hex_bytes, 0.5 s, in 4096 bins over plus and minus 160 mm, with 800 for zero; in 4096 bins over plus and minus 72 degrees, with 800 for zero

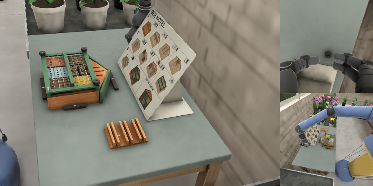R 56 701 1325, -1 100 0, 90 1 43, 37, tips 0 -31 158, 15 29 160, -15 29 160. Base. Camera 754, 4 60 80, 100 -7 0

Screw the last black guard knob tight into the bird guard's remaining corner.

7F680A8B5800800800C26800800800800800800800800800800800800
